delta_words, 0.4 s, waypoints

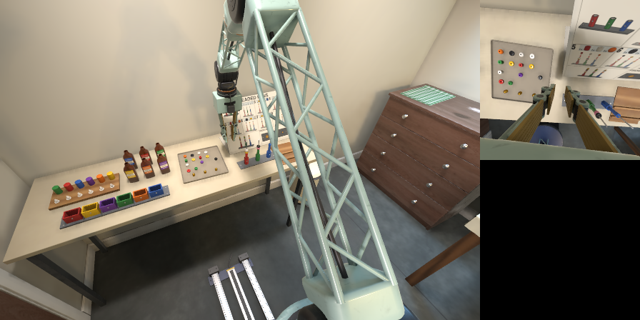R -56 653 912, 1 100 -1, 94 -1 34, 28. Camera 803, 0 67 74, 100 0 0

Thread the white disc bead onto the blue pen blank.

R left 139 down 85 away 39 tipaway 1 tipleft 1
